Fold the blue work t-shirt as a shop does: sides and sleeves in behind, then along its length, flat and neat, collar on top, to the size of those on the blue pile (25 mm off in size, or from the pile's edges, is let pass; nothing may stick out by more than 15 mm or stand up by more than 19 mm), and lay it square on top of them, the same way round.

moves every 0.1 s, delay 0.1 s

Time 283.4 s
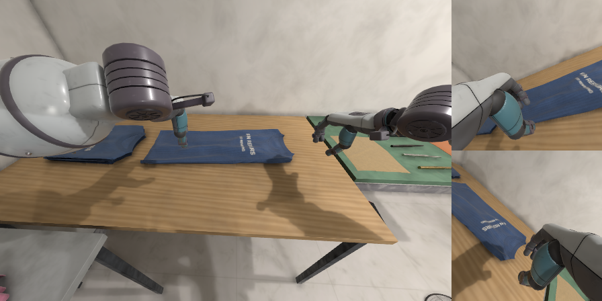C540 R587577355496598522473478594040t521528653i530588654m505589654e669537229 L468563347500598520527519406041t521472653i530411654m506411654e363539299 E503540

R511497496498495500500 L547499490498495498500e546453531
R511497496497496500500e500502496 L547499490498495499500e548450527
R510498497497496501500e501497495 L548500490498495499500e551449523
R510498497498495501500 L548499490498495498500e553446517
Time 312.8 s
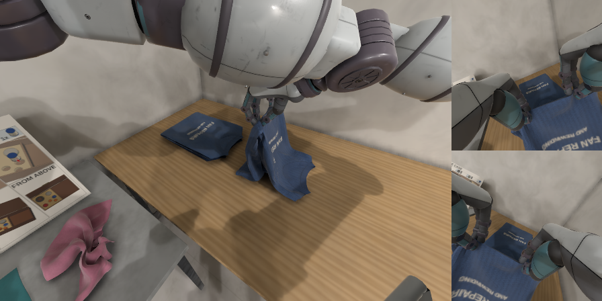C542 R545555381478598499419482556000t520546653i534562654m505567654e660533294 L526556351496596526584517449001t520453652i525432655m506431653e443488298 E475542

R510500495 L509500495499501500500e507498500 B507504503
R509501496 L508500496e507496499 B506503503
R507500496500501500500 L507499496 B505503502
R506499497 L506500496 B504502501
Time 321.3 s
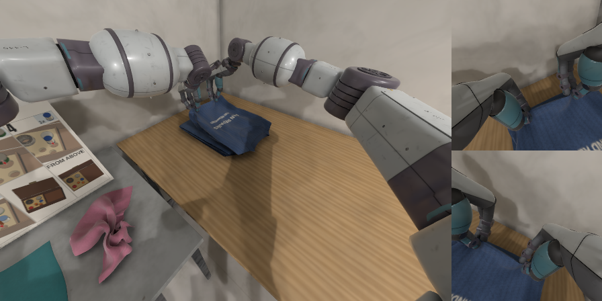C544 R484585441491599490423500563000t520546653i534562654m505567654e585540346 L462586414513598515577500436000t520453653i525432655m506431653e404515299 E480544

R486519510497500495500 L486520510497501496500
R488518509497499495500 L488517509497501496500e498511500
R491513507498499496500 L491514507498501496500
R494509505499500497500 L494509505499501497500
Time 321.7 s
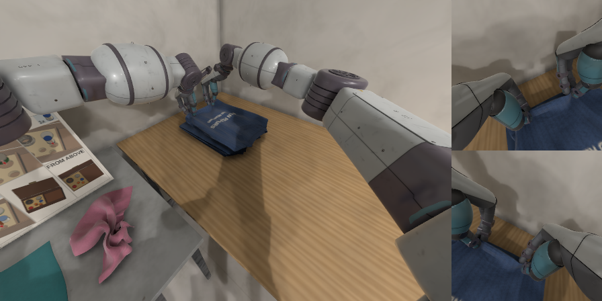C544 R479593445498599484422508562000t520546653i534562654m505567654e570541348 L456594418519598510576492435000t520453653i525433655m506431653e403522300 E480544

R497505502 L497504502
hold
R500501500500500500500 L500500500
hold
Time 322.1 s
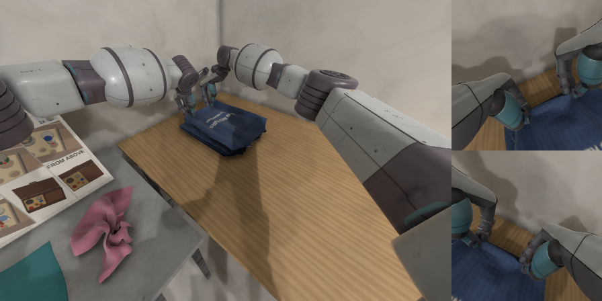C544 R478595446500599484422510562000t520546653i534562654m505567654e565542349 L455596419521597509575490435000t520453653i525433655m506431653e402524300 E480544

hold
hold
hold
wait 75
R499501501 L499501501499500500500
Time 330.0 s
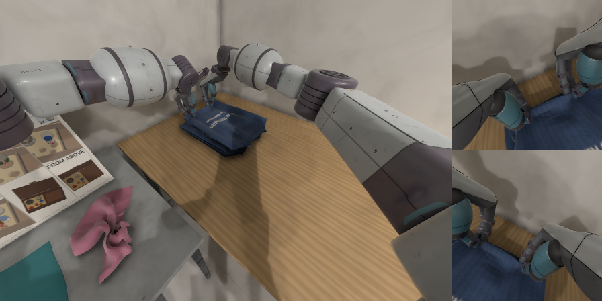C544 R477595446500599484422510562000t520546653i534562654m505567654e565542349 L455596419521597509575490435000t520453653i525433655m506431653e402524300 E480544

R497501501 L497500501
R496501501499500499500 L496500501
R496500501 L496500501500500499500
R496500501 L496500501
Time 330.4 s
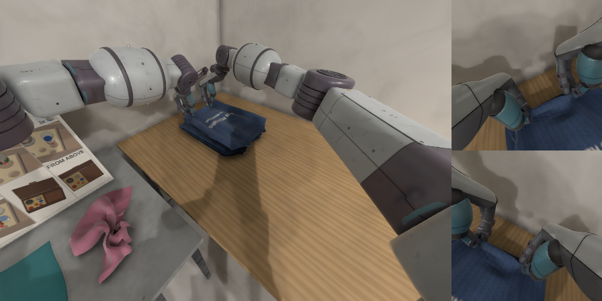C544 R476594446501598483423511562000t519546653i534561654m505567654e563542349 L454596419521597508575489435000t520453653i525433655m506431653e402524300 E480544

R497501501 L496500501
hold
L499500501499500500500
hold
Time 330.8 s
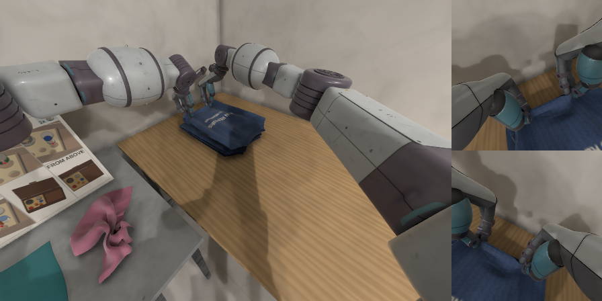C544 R476594446501598483423512562000t519546653i534561654m505567654e561541349 L453596419522597508575489435000t520453653i525433655m506431653e401524299 E480544

L500500500500500500500
hold
hold
hold
hold
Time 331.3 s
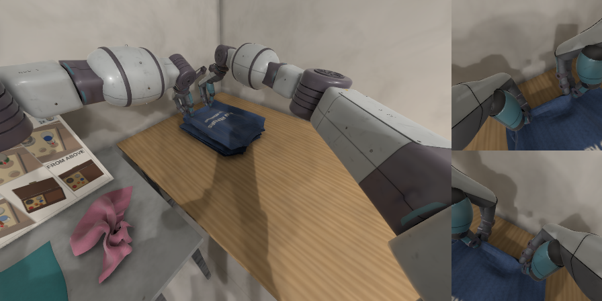C544 R476594446501598483423512562000t519546653i534561654m505567654e561541349 L453595419522597508575488435000t520453653i525433655m506431653e401524300 E480544

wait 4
R498500502t505528489i495485493m501491496 L498500502t504474490i504521492m500505498
R496499503t504516494i496495497m501500498 L496500503t503486494i504510495m500498499
R495500504t503496499i498513500m501512500 L495500503t501506499i503490500m500489501
R496500504t504484501i501520501m500517501 L496500503t499517501i500482500m500484502
R496500504t504481501i500519501m500517501 L496499504t499520502i500481500m500485502
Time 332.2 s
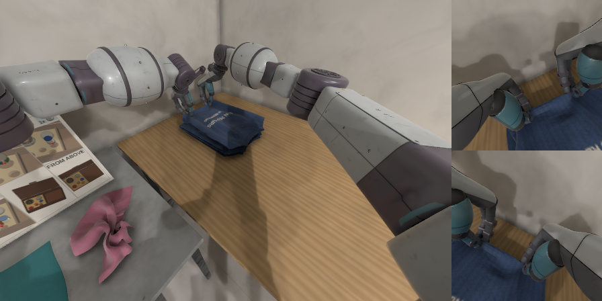C544 R474594447501598482423512562000t518547652i530565654m506570654e559541349 L452595420522597508575488435002t522452652i530432654m506428653e402525300 E480544

R496499504i500516501 L496499504i500488500m500492501
R495498504t500494500i500506500m500504500 L496499504t500505500i500496500m500498500
R496497504t500499500 L496498504
R495496503t500501500m500499500 L496496503
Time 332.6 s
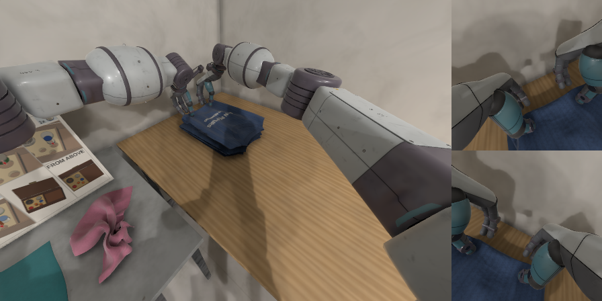C544 R473594449501598482423512562037t522529653i530586655m506587655e554541349 L450595422522597508575488435036t521471654i530414655m506414655e402525300 E480544

R496494503 L497494502
R498492502 L498492501
R500490500 L499490500501500501500e501492501
R501485500501500501500 L500485500e501489500
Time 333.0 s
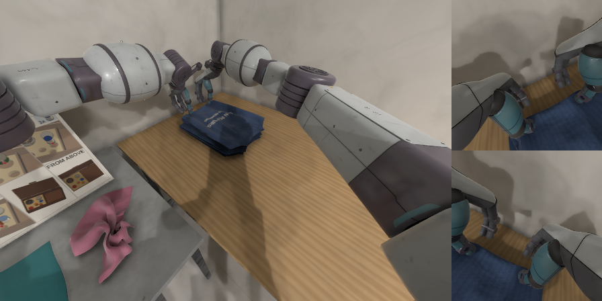C544 R471592450501598482423511562035t522530653i530586655m506586655e551539349 L449593423522597508575488435035t522470653i530414655m506414655e402524300 E480544

R502481500502500501500 L501481499501499502500e501488499
R502478500502500501500 L500478498501499502500e501486499
R503479500502500501500 L501478497501500503500
R505477499502500501500 L502478496
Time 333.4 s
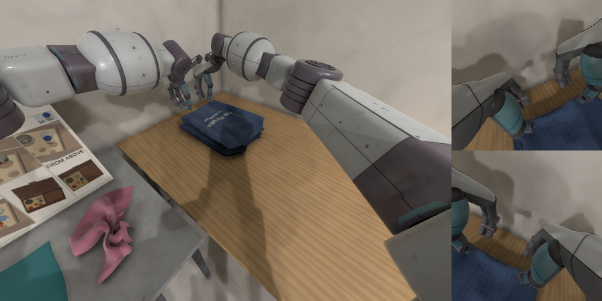C544 R471584450499599485422509562035t522530653i530586655m506586655e554536349 L449585422519598509576491435035t522470653i530414655m506414655e402519299 E480544

R507480496502500501500e521489499 L505480493500499502500
R511480494502501501500 L508479491500499502500
R514480492502500501500 L511480488500500503500
R515481491502500501500 L511481487e501483497
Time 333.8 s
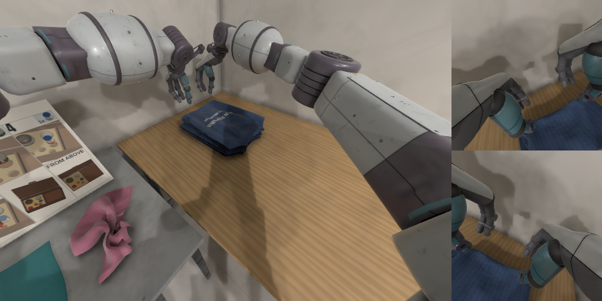C544 R475574448498599488423506563035t522530653i530586655m506586655e562531349 L451575420516598510576494436035t522470653i530414655m506414655e402513298 E480544

R515484491 L511485487499500502500
R512488493501500501500 L509488490
R508493495 L507493493
R504497498500500500500 L503497496
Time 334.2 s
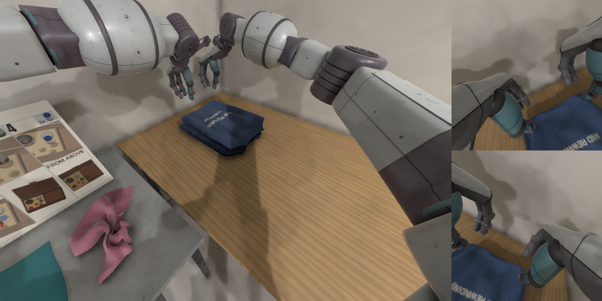C544 R480567445497600491423503563035t522530653i530586655m506586655e573529348 L455568415513599510577497436035t522470653i530414655m506414655e402507297 E480544

R501499500
hold
hold
R505498497 L504498497500500501500
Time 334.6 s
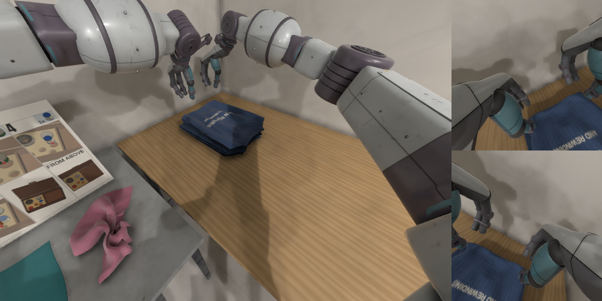C544 R482567444497600491423503563035t522530653i530586655m506586655e575529348 L456568413513599510577496436035t522470653i530414655m506414655e402507297 E480544

R510496493 L509496492
R517492489 L515492486
R522489485501500500500 L520489481
R528487480 L524488477499500501500e503486497
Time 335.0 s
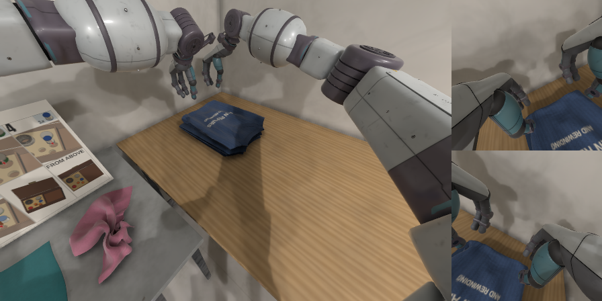C544 R486565441497600491423503563035t522530653i530586655m506586655e581529346 L460566410512599510577497436035t522470653i530414655m506414655e402505296 E480544

R532487477501500500500 L528487473e507484499
R535488475e543495485 L531487471499500502500e508485499
R535489475500500500500e542495483 L532489470e510487501
R535490475501500500500e541497482 L532491471498500501500e511487501
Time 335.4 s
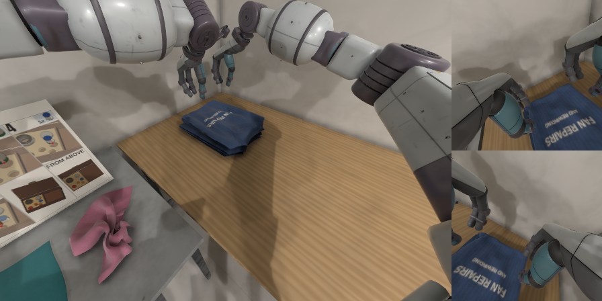C544 R499560432497600494423502564035t522530653i530586655m506586655e599527341 L471560399511599510577498436035t522470653i530414655m506414655e404499295 E480544

R535493474e539500481 L532494470498500501500e513489502
R535495475500500499500e538500480 L533495470498500501500e514490503
R535496475500500499500e536501478 L532495470498500502500e516491504
R535496474501499499500e536501477 L532496471e517490504
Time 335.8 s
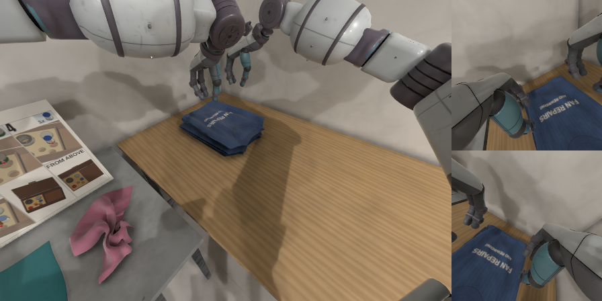C544 R514556421498600496423501564035t522530653i530586655m506586655e617527332 L485557386509599509577499436035t522470653i530414655m506414655e408494296 E480544

R536496474e534502476 L533497470498500501500
R536497474501500500500e534501474 L533497470498500502500
R535498475 L532497471
R531499478500500499500 L528499475498500501500
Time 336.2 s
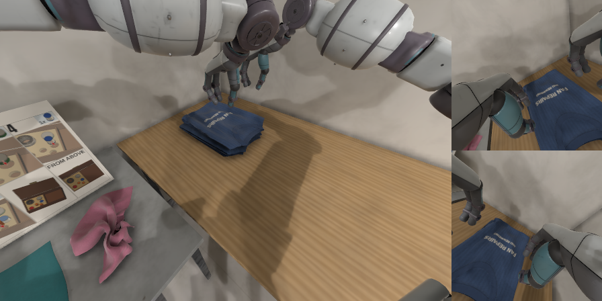C544 R530555410499600499423500564035t522530653i530586655m506586655e633528321 L499556373506600507577500436035t522470653i530414655m506414655e416490297 E480544

R525498482500500499500 L522499480498500501500
R517500487500500499500 L516500485
R512501491 L512500490
R506500496 L506501495
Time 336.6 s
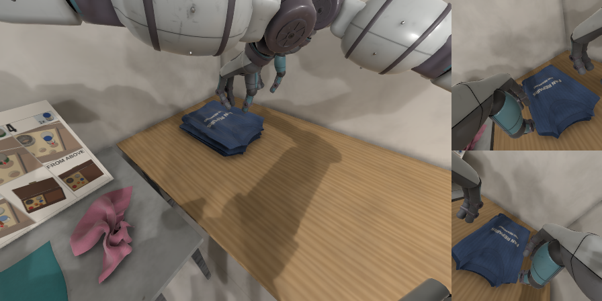C544 R541554402500600500423500564035t522530653i530586655m506586655e642529312 L509555363505600506577500436035t522470653i530414655m506414655e422489299 E480544

L502501498
hold
hold
R496500503 L496500503
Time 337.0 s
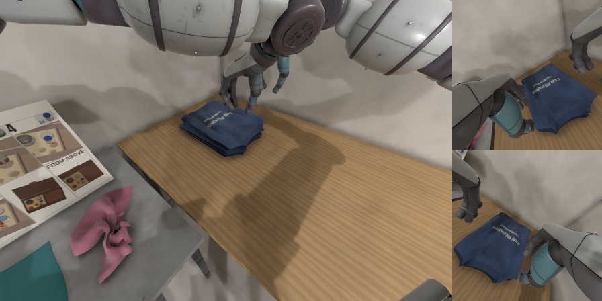C544 R543554400500600500423500564035t522530653i530586655m506586655e644529311 L511555362505600506577500436035t522470653i530414655m506414655e424489299 E480544

R492500507 L492500507e497498498
R487501511 L486501512
R483502515 L482502515
R479504519e482498517 L478503518500500500500
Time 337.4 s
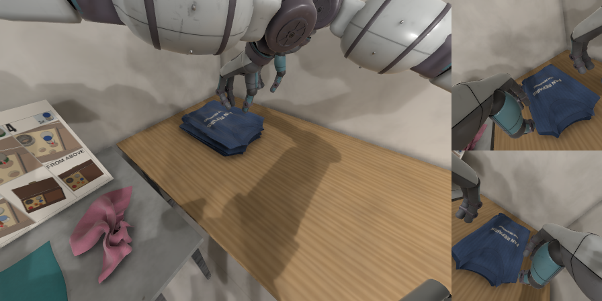C544 R540554403500600500423500564035t522530653i530586655m506586655e640529314 L507555365505600505577500436035t522470653i530414655m506414655e422488299 E480544

R475505521e479497519 L476505521
R474506522501500500500e476498520 L474506522e487504497
R474508523e475500520 L473508523
R474508523e475500519 L474507523
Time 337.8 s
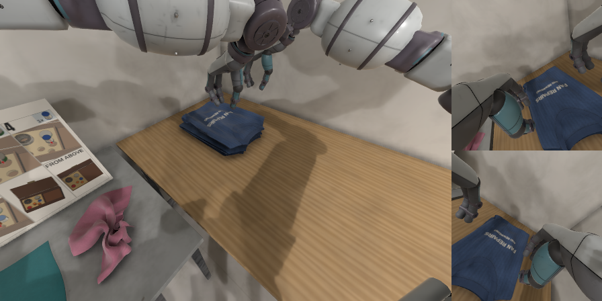C544 R530556412500600499423501564035t522530653i530586655m506586655e631528322 L497557373505600505577499436035t522470653i530414655m506414655e416491298 E480544

R475512522e475502518 L474511521
R475512522 L475512521
R475512521 L475512521500500501500
R476513520501500499500 L476513521
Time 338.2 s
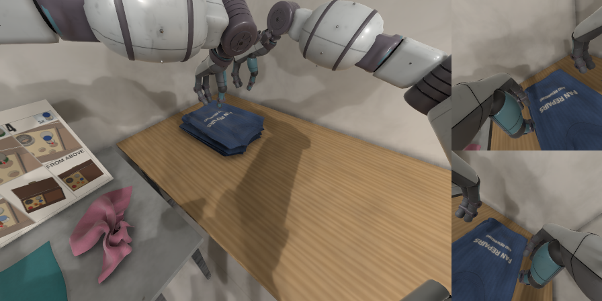C544 R518560422500600500423500564035t522530653i530586655m506586655e620528331 L486561383505600505577499436035t522470653i530414655m506414655e411495297 E480544

R477514519 L476513520
R477515519 L477515519e493509500
R477515519501500500500 L478515519e494508500
R477515519502500500500 L478515519e496510502
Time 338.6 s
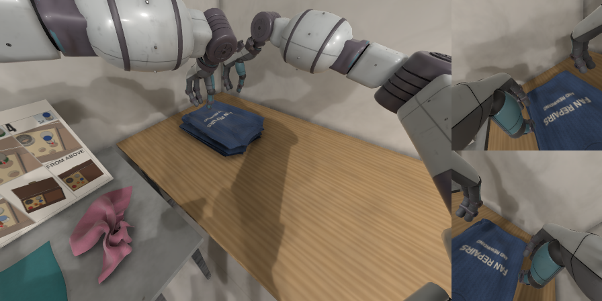C544 R508567431501600500423501564035t522530653i530586655m506586655e608531337 L475568392504600504577500436035t522470653i530414655m506414655e408500297 E480544

R478516518 L478516518e496511502
R479517517 L479516518500500500500
R479517517 L479517518
R480518517e475504508 L480519517500500501500
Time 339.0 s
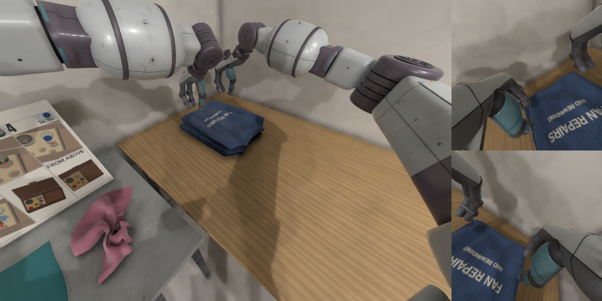C544 R498574439501600501423500564035t522530653i530586655m506586655e596533342 L466574400504600504577500436035t522470653i530414655m506414655e406504298 E480544

R482521515502500499500 L482520515
R485519512 L486519512
R488517509 L488517509500500500500
R492513507 L491512507e502505503
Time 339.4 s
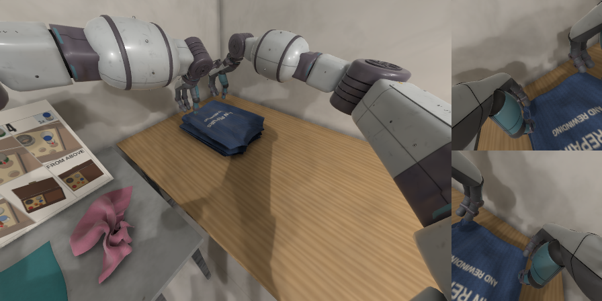C544 R490582445502600502423500564035t522530653i530586655m506586655e586536345 L458583406503600503577500436035t522470653i530414655m506414655e405511299 E480544

R494509504501500500500 L494509505
R497504502
L499502500500500501500
hold
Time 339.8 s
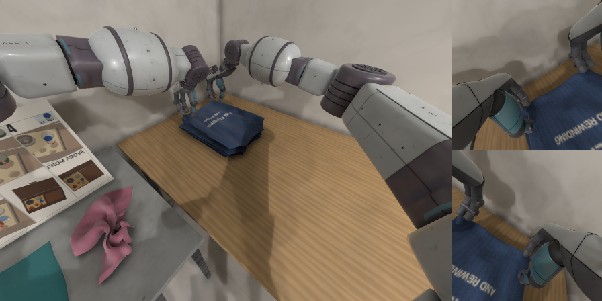C544 R487586448502600502423500564035t522530653i530586655m506586655e582538346 L455588409503600503577500436035t522470653i530414655m506414655e405513299 E480544

hold
R501502500 L501501500
R500503500 L501503500
R500506500 L500506500
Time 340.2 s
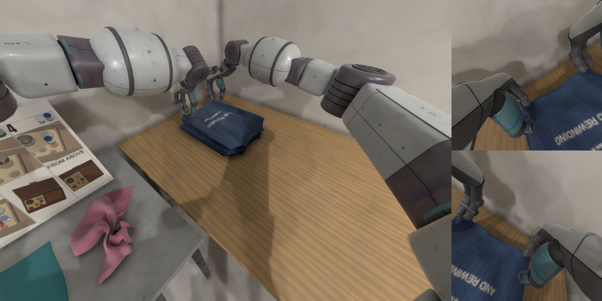C544 R488587448502600503423500564035t522530653i530586655m506586655e582538346 L455588409502600503577500436035t522470653i530414655m506414655e405513300 E480544

R500507500 L500507500
R501508499 L501508500
R500507499 L501508500
R500507500 L501508499
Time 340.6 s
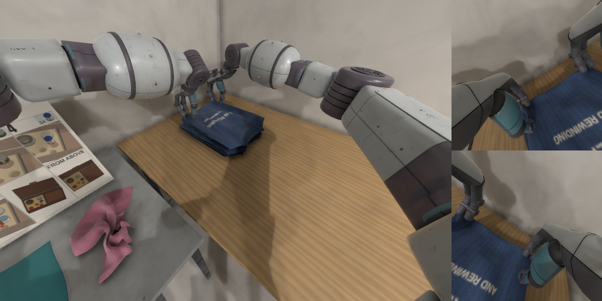C544 R488590447502600503423500564035t522530653i530586655m506586655e582540346 L455591409502600503577500436035t522470653i530414655m506414655e405515300 E480544

R500508500 L500507499
R501508500 L500508500
R501508500 L500508500
R500506500 L501506500
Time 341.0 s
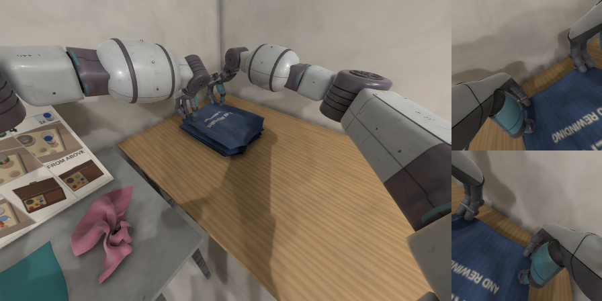C544 R488593447502600503423500564035t522530653i530586655m506586655e582541346 L455594408502600503577500436035t522470653i530414655m506414655e405517300 E480544

R500505499 L500504500
L500502500
hold
hold
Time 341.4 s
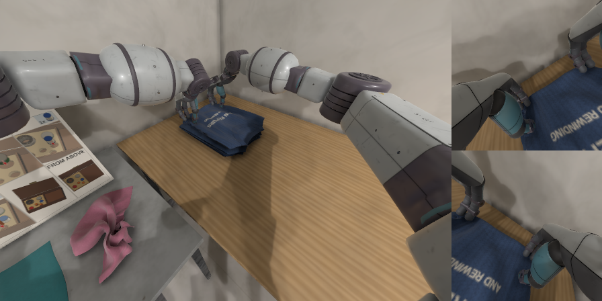C544 R488595447502600503423500564035t522530653i530586655m506586655e583542346 L456596408502600503577500436035t522470653i530414655m506414655e405518301 E480544

hold
hold
Rt499500500 Lt499500500
hold
Ri499499499
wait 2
R500502501 L500502500
R500504501i501501501 L500504500
R500506500 L500506500
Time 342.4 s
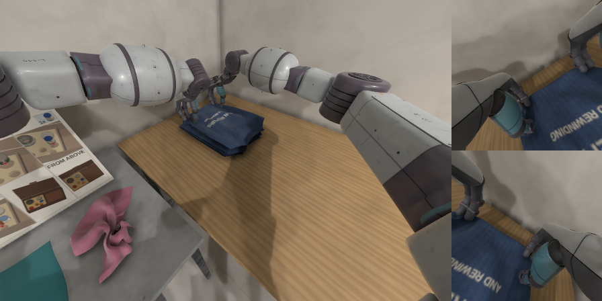C544 R488595447502600503423500564034t521530653i529585654m506586655e583543346 L456596408502600503577500436035t521470653i530414655m506414655e405518301 E480544

R500506500 L500506500t500500501e500501500
R500507500e501499500 L500506500e501500501
R500508500t501500500 L500507501e502500501
Le500502500
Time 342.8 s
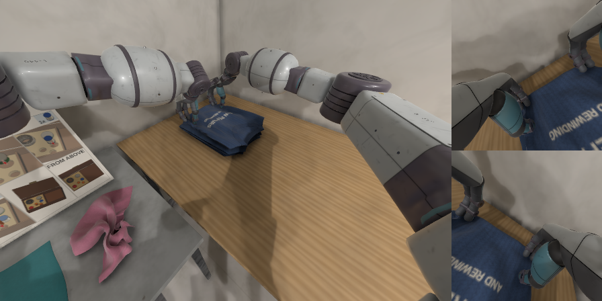C544 R488596448502600503423499564035t521530653i530585655m506586654e583542346 L456597409502600503577501436034t521469654i530414655m506414655e405518301 E480544

Lt500501500
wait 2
Ri500501500 Lm499500500
Lt501501500
Lt501501500
Rt501500501 Lt501501499
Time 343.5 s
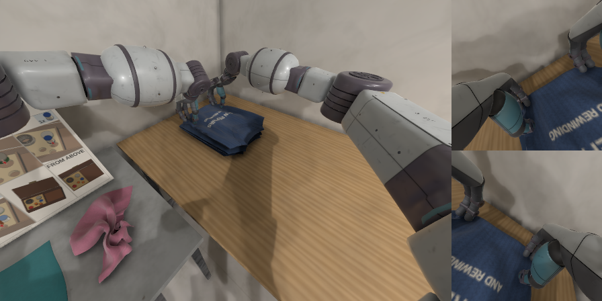C544 R488595448501600503423499564034t521530653i530585654m506586654e583542346 L456597409502600503577501436035t521470654i530415655m505414655e405518301 E480544

hold
Lm501500500
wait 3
Rt501499500
Ri500501501 Lt500500501
Rt501499499
hold
hold
Ri501502500
Rt502500500
R500504501 L500503501
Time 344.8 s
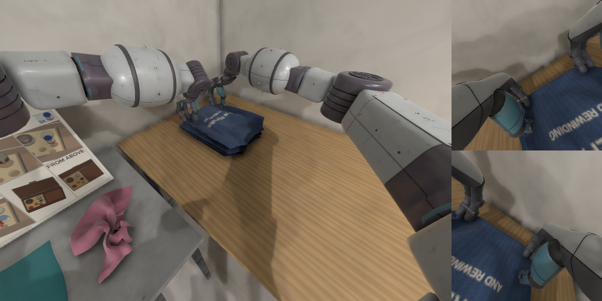C544 R488595448501600503423499564035t521530653i530585655m506586654e583542346 L456597409502600503577501436035t521470653i530415655m506414655e405518301 E480544

R500501501 L500499501
R500495500t501500501 L500494501i499500500
R500489500 L500489500
R500485500t500500501i500501500 L500484500
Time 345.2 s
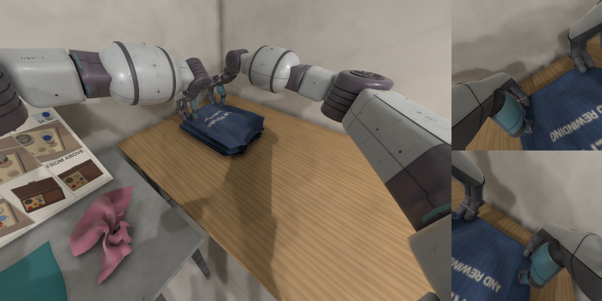C544 R488594447502600503423500564035t523530653i530586655m506586655e583541346 L456595408502600503577500436035t521470654i529414655m506414655e406517300 E480544

R499483500t499500500i499500500 L500482500i501500500e500490498
R499483500i499499500 L499483500i501500500e499489497
R500484499 L500485499e500489498
R503487498 L502487498
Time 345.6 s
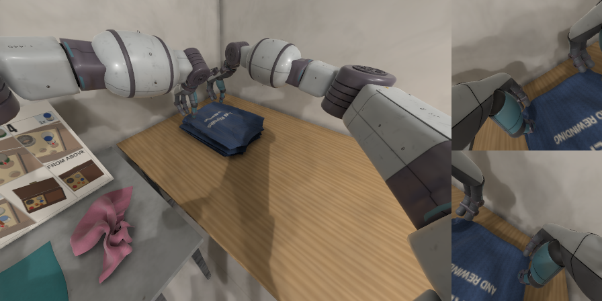C544 R488587447502600503423500564035t522530653i530586655m506586655e583538346 L456588408502600503577500436035t521470654i530415655m506414655e405514300 E480544

R505486497 L504486497
R506485496 L506485495
R508486493 L508486493500500499500
R510487492 L510487492501500499500
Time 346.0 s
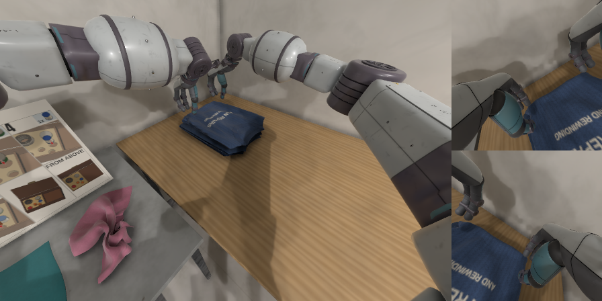C544 R490580445502600503423500564035t522530653i530586655m506586655e585536346 L458581406502600503577500436035t521470654i530415655m506414655e405510299 E480544

R512489491499500500500e514493496 L511489491
R511490490e515493495 L512490490
R512491491499500501500e516494495 L511491490
R509494493e512498496 L509494492
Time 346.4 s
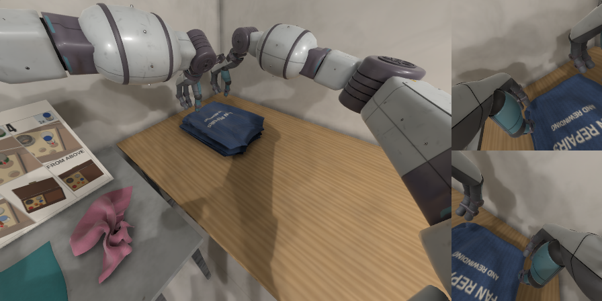C544 R495576441502600502423500564035t522530653i530586655m506586655e592533344 L463577402503600504577500436035t521470654i530415655m506414655e405507298 E480544

R506495496 L506496496500500499500
R503499498 L503499498
hold
hold
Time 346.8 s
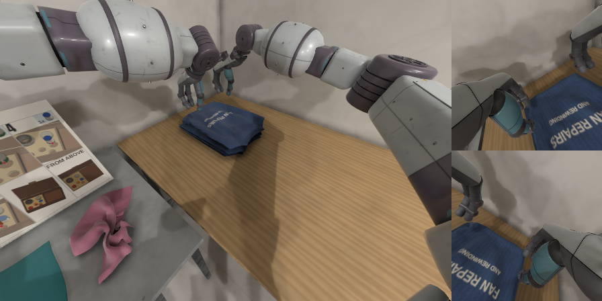C544 R497574440501600502423500564035t522530653i530586655m506586655e596533343 L465575401504600504577500436035t521470654i530415655m506414655e405505298 E480544

hold
R502501499 L501501499
R504503498 L503503497
R506505497 L506505495
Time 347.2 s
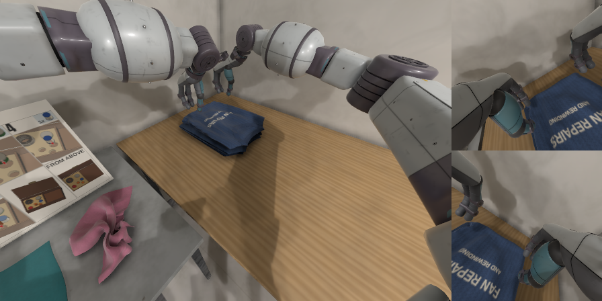C544 R498574439501600502423500563035t522530653i530586655m506586655e596533342 L465575400504600504577500436035t521470654i530415655m506414655e405505298 E480544

R508507496 L507507494
R510509495 L508509494
R511511495 L509510493e505500503
R510511496 L508511493
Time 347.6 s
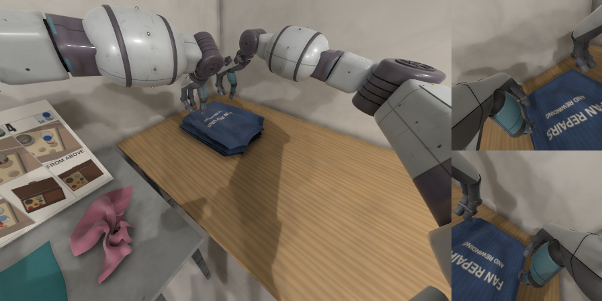C544 R501578438501600502423500563035t522530653i530586655m506586655e600534341 L468579398504600504577500436035t521470654i530415655m506414655e405507298 E480544

R509512496 L507511494
R506513496 L506513495
R505512497 L504513497
R504512498 L503513498
